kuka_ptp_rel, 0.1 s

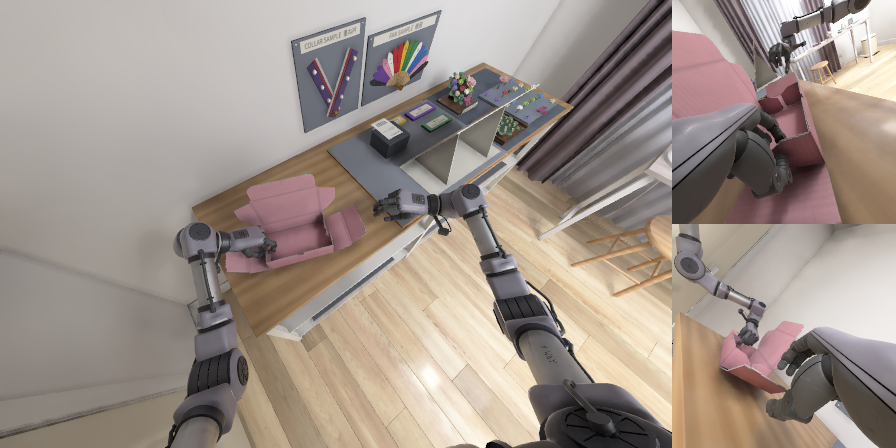R joints 17 37 82 115 -74 -79, 535 -281 875, 30 66 -69, 22 66 72, 43, tips 15 16 125, 23 74 125, 5 74 125, -11 40 66, -27 37 59. L joints 32 -1 77 52 -99 -61, 554 101 808, -11 -27 -96, -22 95 -25, 0, tips 15 -41 106, 21 -53 110, 5 -45 63, -12 -42 55, -28 -40 51. Torso joints 554. Base. Camera 223 -21 1490, 46 -15 -87, -32 -95 0

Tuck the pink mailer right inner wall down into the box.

R: PTP_REL {A1 0.14, A2 -0.78, A3 -1.38, A4 -0.27, A5 -0.46, A6 -1.27}
R: GRIP(34.4)
R: SET_thumb({thumb_x 0.0, thumb_y 1.6, thumb_z 0.0})
R: SET_index({index_x -0.1, index_y -1.4, index_z 0.0})
R: SET_middle({middle_x 0.0, middle_y -1.4, middle_z 0.0})
L: GRIP(0.2)
